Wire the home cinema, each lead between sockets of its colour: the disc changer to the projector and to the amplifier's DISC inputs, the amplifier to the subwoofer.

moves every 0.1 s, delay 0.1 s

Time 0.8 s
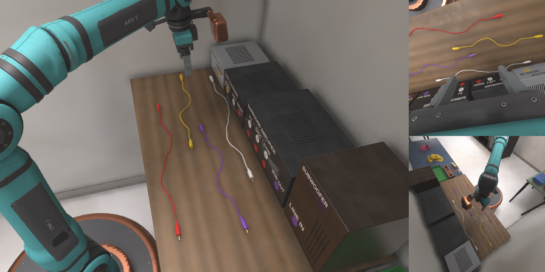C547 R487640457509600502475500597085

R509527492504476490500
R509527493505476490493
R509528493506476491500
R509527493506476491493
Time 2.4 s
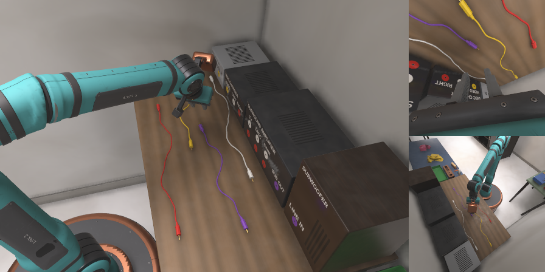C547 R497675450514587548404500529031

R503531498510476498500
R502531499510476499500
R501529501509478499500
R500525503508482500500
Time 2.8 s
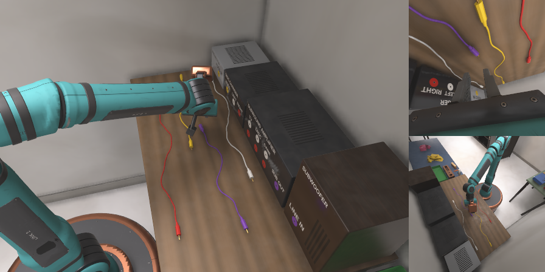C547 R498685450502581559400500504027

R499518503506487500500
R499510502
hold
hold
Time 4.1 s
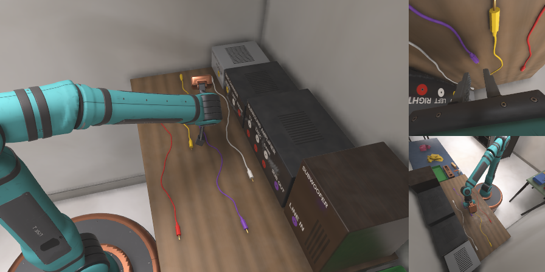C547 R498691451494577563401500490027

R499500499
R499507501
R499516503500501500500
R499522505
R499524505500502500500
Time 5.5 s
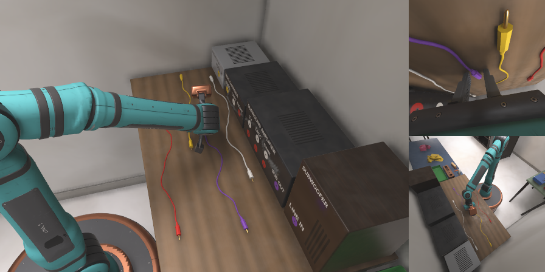C547 R498702452495577563400500492027

hold
hold
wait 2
R501488497500504500500
R504477493500508500500
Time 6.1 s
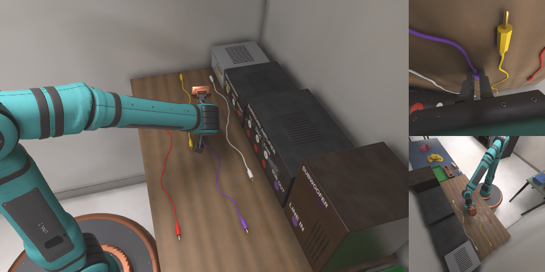C547 R498702452495577563400500492011

R510467483500515500500
R515464471500520499500
R520467461500524499500
R523471454500526499500
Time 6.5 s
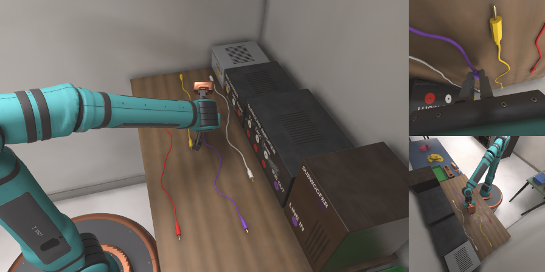C547 R500695449502577563400499504011

R526475449500527499500
R527479446500527499500
R528481444500527500500
R528482443500527500500
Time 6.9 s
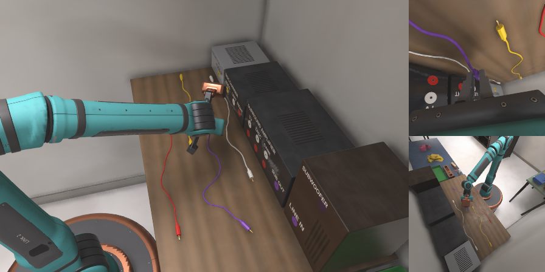C547 R507687434519577561405500530011

R528483443499527500500
R528483442499527499500
R528483442499527499500
R528483442499528499500
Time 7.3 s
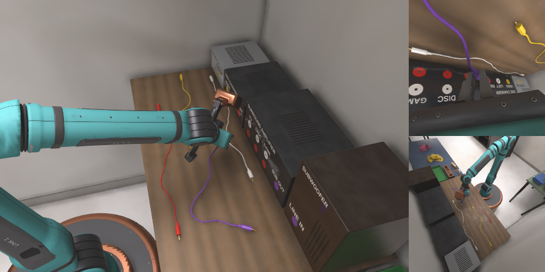C547 R516681417535577553417499555011

R528483442499528499500
R527483442499528500500
R527484442499527500500
R528486443499527500500
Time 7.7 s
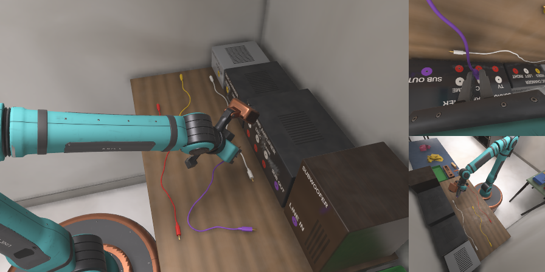C547 R524677400549577541436499577011

R529490446499527499500
R530494451499526499500
R528501462499523499500
R525507475500518500500
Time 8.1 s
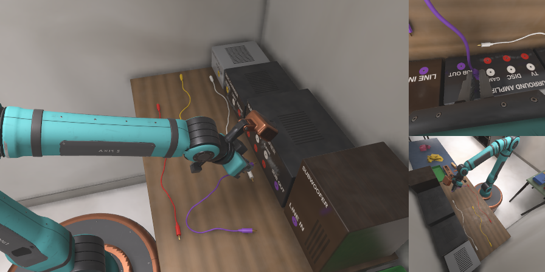C547 R532673383558577526459499591011

R517508486500512500500
hold
hold
hold
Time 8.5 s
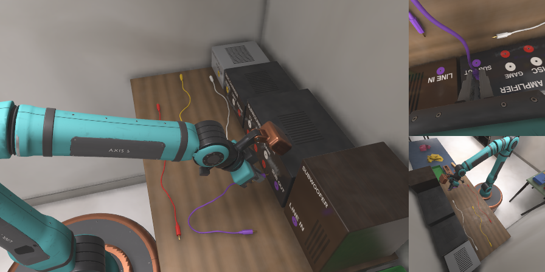C547 R539675377561577517474499597011

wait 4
R499499501
hold
hold
hold
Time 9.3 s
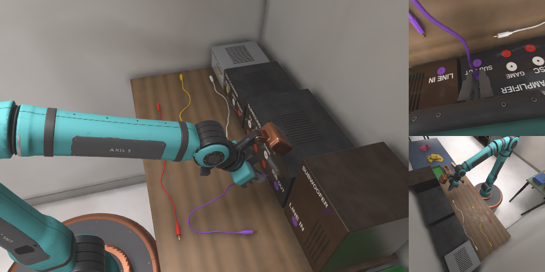C547 R539675377561577516475499597011

hold
R501509500
R502520500
R504531501
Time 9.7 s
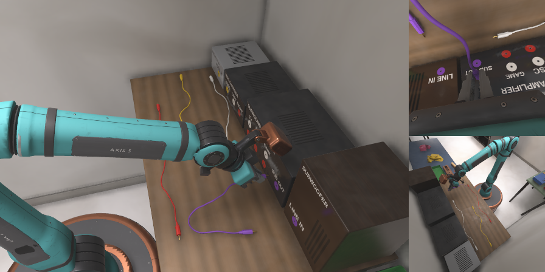C547 R539676377561577516475499597011

R505536501499500500500
R505534501
R506528501
R509519502
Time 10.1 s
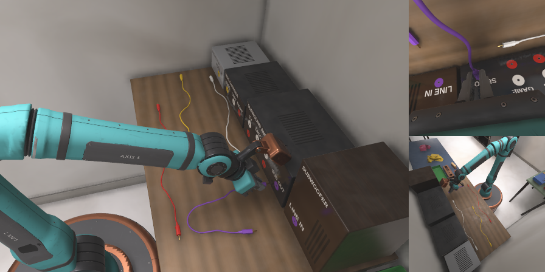C547 R541687377561577516475500597011

R512511503
R514505504
R513501504
R512499503
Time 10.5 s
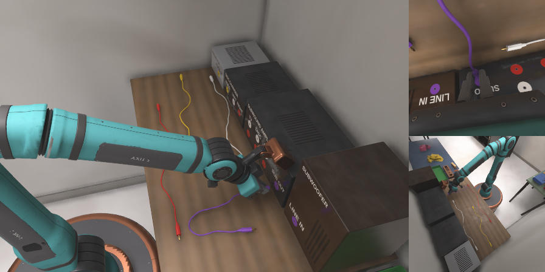C547 R545691378561578515475500597011

R510498503
R507499502
hold
hold
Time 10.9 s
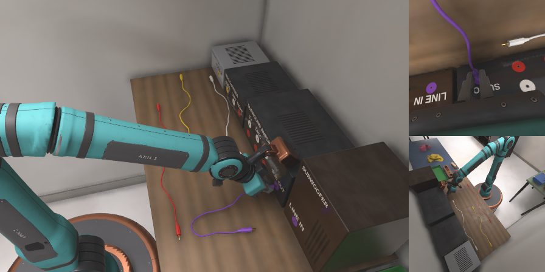C547 R547691379561578515475500597011

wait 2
R503499501
R506499502
R509500503
R510500503
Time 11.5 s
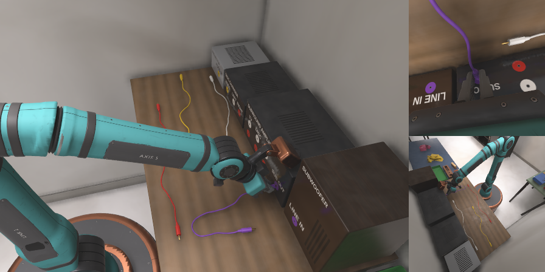C547 R548691379561578515475500597011

R511500503
R509500503
R508500502
hold
